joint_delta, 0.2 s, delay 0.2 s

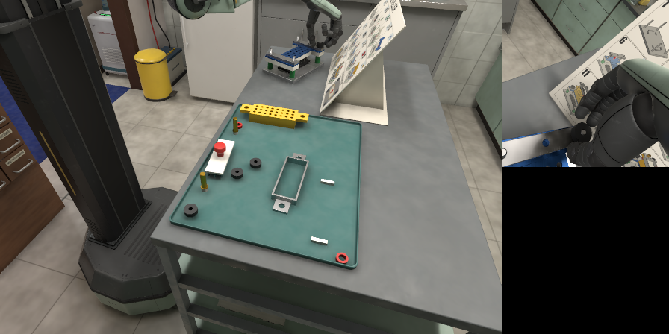R joints -49 32 72 -15 -70 23, 568 512 971, 0 -1 -100, 90 44 0, 33, tips 20 30 149, 31 82 150, 8 82 150, -13 49 79. Torso joints 768. Camera 703 -604 1370, -24 70 -68, 94 34 1

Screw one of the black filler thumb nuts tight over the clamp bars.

R561506489723527139499t500500500i500500500m500500500r500500500
